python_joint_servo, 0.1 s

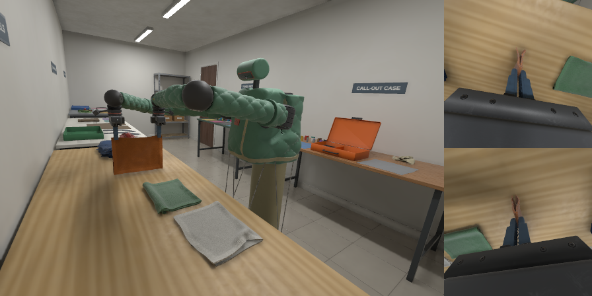R joints 88 42 -80 94 86 -100 -128, 844 -223 1021, 0 -5 -100, 0 -100 5, 4. L joints 100 9 -94 104 98 -83 95, 612 -223 1020, 0 -5 -100, 0 100 -5, 5. Torso joints 630. Base. Camera 983 1009 1264, -55 -80 -24, -83 55 6
right.servo_j([1.528, 0.731, -1.400, 1.644, 1.505, -1.746, -2.241])
right.gripper.move(0.004)
left.servo_j([1.743, 0.156, -1.638, 1.820, 1.711, -1.442, 1.652])
left.gripper.move(0.005)
torso.move(0.630)
base.move(0.000, 0.000, 0.000)

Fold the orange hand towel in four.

right.servo_j([1.516, 0.700, -1.393, 1.644, 1.521, -1.707, -2.207])
right.gripper.move(0.000)
left.servo_j([1.751, 0.195, -1.658, 1.855, 1.719, -1.474, 1.645])
left.gripper.move(0.007)
torso.move(0.636)
